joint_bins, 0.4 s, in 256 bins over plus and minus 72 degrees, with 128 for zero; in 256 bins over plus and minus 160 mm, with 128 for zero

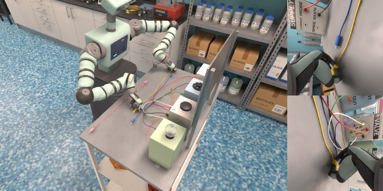R joints 55 66 -64 134 70 -129 111, 429 -274 -1, 1 -51 -86, 100 2 0, 3, tips 14 28 89, 15 50 90, 5 37 57. L joints 81 65 -93 134 76 -122 126, 424 253 0, 0 50 -86, -100 -1 0, 2, tips 15 -28 89, 15 -49 90, 6 -36 57. Torso joints 226. Base. Camera 888 -904 864, -39 62 -68, 84 55 1

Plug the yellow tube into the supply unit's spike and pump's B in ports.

134 128 130 132 141 119 134 0 127 127 129 128 129 129 128 128 127 134 129 131 131 137 125 129 0 128 128 128 128 128 128 128 128 127 128 128 128 128
